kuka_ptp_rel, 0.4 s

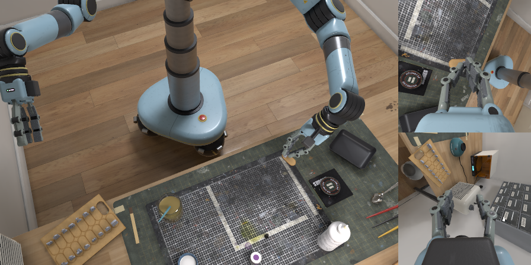R joints 59 -11 60 16 -69 -115, 776 -37 1075, 68 44 -59, 49 32 81, 52. L joints 14 59 70 83 -82 140, 459 565 870, 29 -38 -88, -40 -88 25, 3. Torso joints 447. Camera 991 505 1788, -47 -20 -86, -37 93 -2

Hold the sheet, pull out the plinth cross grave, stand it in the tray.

R: PTP_REL {A1 0.02, A2 0.00, A3 -0.05, A4 0.00, A5 0.02, A6 0.00}
L: PTP_REL {A1 -14.71, A2 10.13, A3 -6.90, A4 15.26, A5 11.41, A6 -14.97}
L: GRIP(0.0)
